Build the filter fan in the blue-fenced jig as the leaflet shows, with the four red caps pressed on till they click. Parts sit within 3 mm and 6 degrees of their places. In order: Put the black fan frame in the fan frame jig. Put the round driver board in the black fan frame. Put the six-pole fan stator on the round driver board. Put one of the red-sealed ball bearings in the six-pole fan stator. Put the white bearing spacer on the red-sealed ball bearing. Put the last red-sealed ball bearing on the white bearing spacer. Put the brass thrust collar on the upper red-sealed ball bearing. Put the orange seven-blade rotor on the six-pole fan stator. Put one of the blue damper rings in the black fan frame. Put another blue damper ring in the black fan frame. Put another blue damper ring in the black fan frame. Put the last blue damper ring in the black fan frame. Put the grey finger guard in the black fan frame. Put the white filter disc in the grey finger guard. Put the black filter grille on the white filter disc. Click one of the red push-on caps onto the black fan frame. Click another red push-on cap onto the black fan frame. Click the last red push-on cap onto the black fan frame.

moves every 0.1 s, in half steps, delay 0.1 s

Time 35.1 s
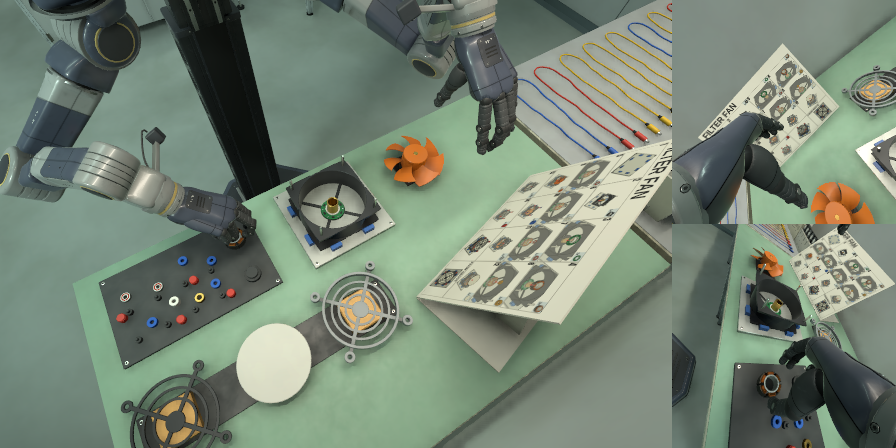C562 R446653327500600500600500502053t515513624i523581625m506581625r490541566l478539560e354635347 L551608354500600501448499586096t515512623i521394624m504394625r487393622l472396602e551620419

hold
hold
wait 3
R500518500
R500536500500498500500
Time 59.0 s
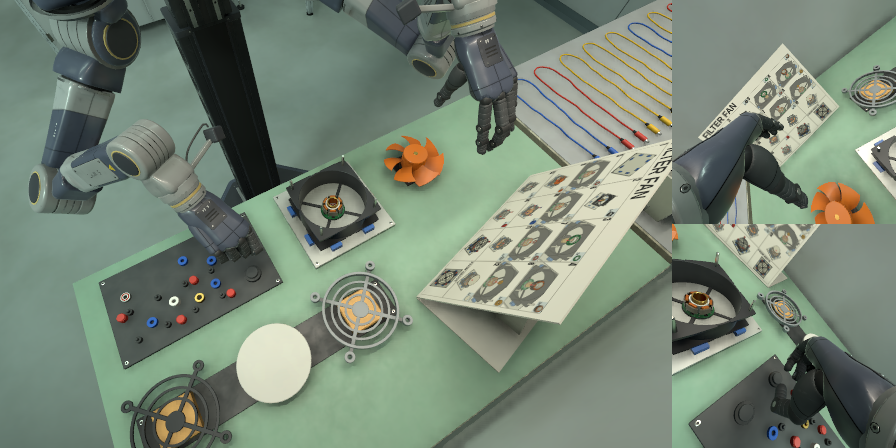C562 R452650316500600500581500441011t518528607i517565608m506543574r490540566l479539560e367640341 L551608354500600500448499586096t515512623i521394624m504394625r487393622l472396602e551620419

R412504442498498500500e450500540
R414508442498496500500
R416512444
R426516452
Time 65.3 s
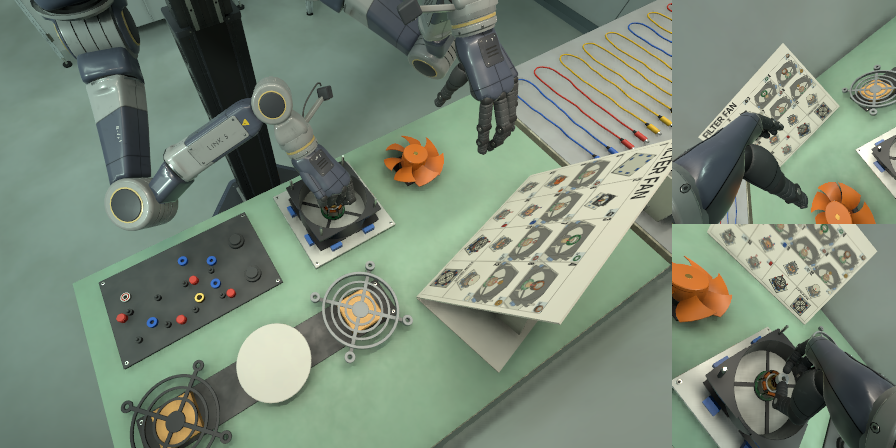C562 R497655346500600500578500437006t518532607i518561608m506545563r490542556l478541551e411635331 L552608355500600500448500585096t515512623i521394624m504394625r487393622l472396602e551620419

R498500500
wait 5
R498498502
hold
R496498500
hold
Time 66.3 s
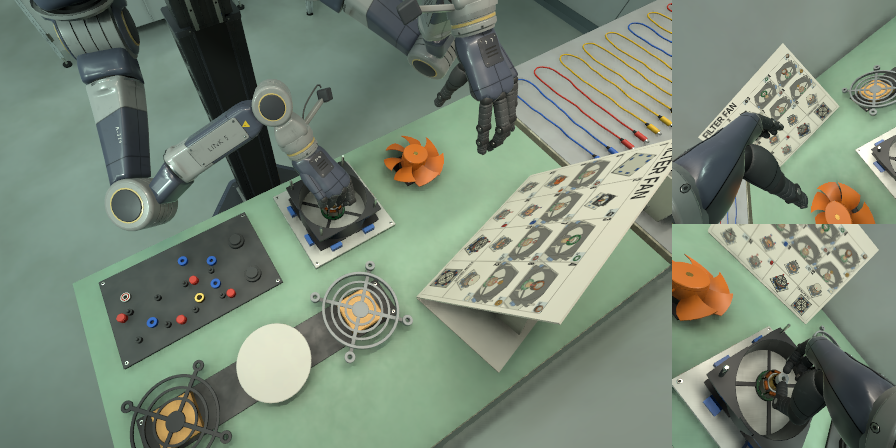C562 R497656346500600500578500437006t518532607i518561608m506545563r490542556l478541551e411635331 L552608355500600500448499586096t515512623i521394624m504394625r487393622l472396602e551620419

hold
hold
R498502502
R498504502
hold
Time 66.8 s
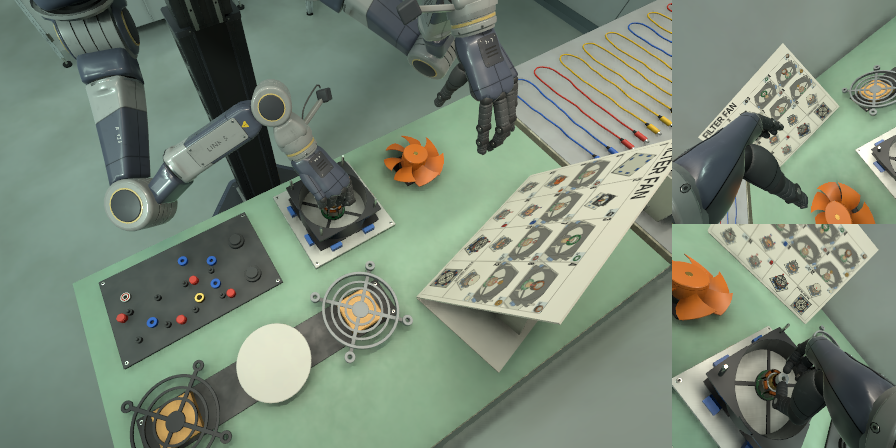C562 R497656346500600500578500437006t518532607i518561608m506545563r490542556l478541551e410636331 L552608355500600500448499586096t515512623i521394624m504394625r487393622l472396602e551620419

hold
hold
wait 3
R498500500506500498500
R498502500510500494500
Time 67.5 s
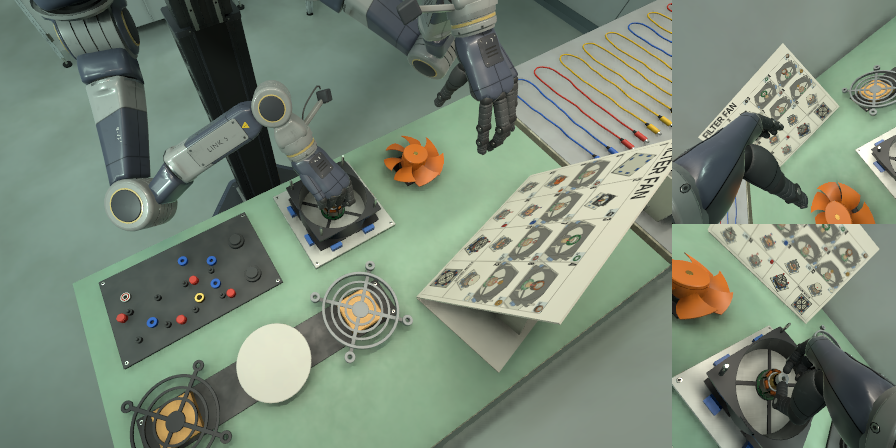C562 R497657346500600500578500437006t518532607i518561608m506545563r490542556l478541551e410636332 L552608355500600500448499586096t515512623i521394624m504394625r487393622l472396602e551620419

R498502498510500494500
R498502500510500494500
R496506500
R498508502
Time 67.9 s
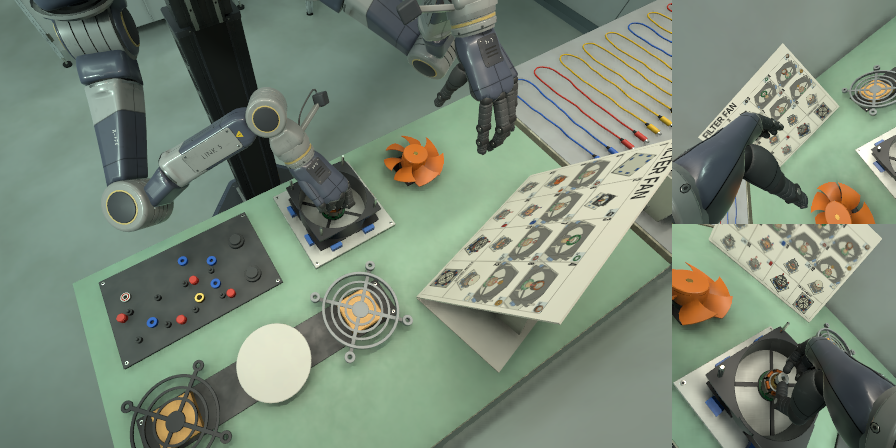C562 R497658346505600508578502437006t518532607i518561608m506545563r490542556l478541551e407638333 L551608355500600500448499586096t515512623i521394624m504394625r487393622l472396602e551620419

hold
hold
hold
R498502500
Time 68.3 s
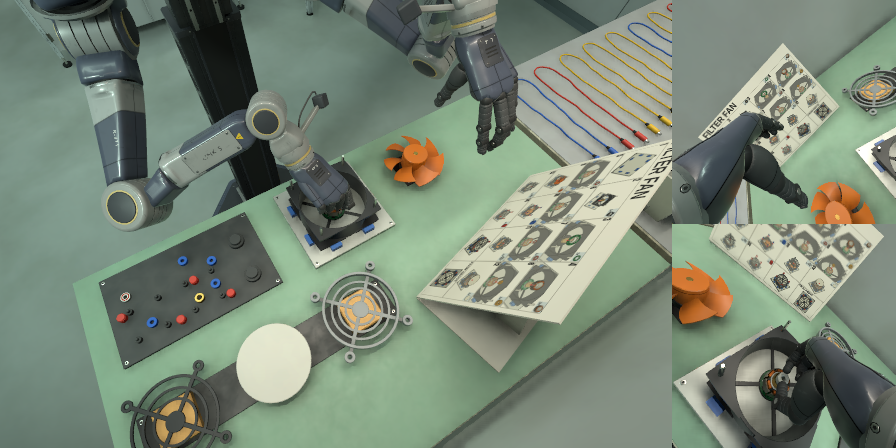C562 R497658346505600508578501437006t518532607i518561608m506545563r490542556l478541551e406639333 L552608355500600500448499586096t515512623i521394624m504394625r487393622l472396602e551620419

R498504500t500504498i501495497r500501500
Rt500501499i500498499r500501500
Rt500499500i500501500r500499500
Rt500498500i500502500r500499500
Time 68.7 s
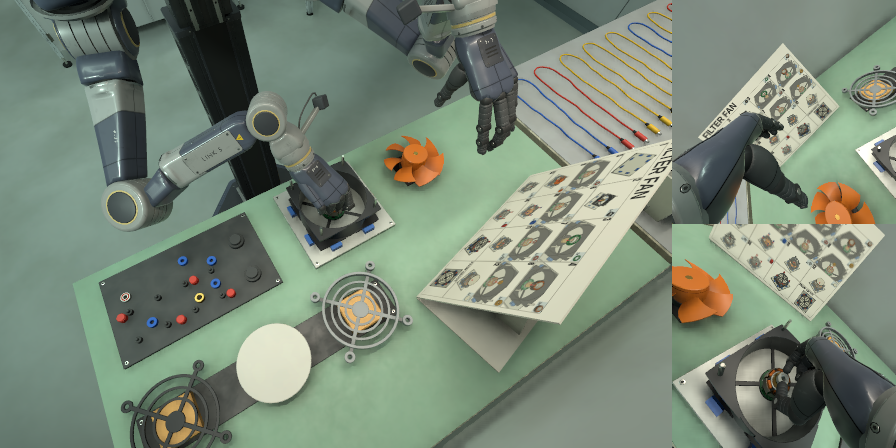C562 R497659346505600508578501437006t518532607i518561608m506545563r490543556l478542551e406640334 L552608355500600500448499586096t515512623i521394624m504394625r487393622l472396602e551620419

Rt500496500i500503500
Rt500498500i500503500m500499504r500499502l500499502
Rm500500506r500499506l500499503
Rm500500506l501497504
